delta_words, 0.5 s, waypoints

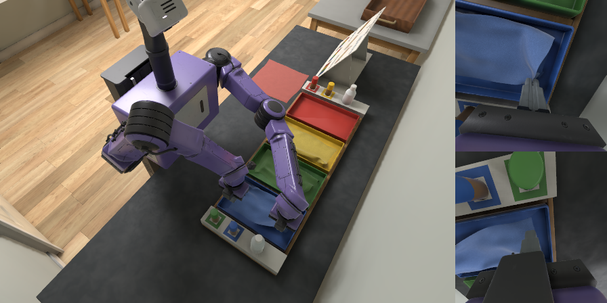R 0 932 421, 0 100 -1, -82 0 57, 0. L 164 932 312, -1 100 0, 82 0 -57, 2. Base. Camera 1800, -2 83 56, 100 3 0

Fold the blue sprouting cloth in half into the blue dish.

R right 3 up 12 away 4 tipaway 0 L right 3 up 11 away 4 tipaway 0 open 2 B500500500
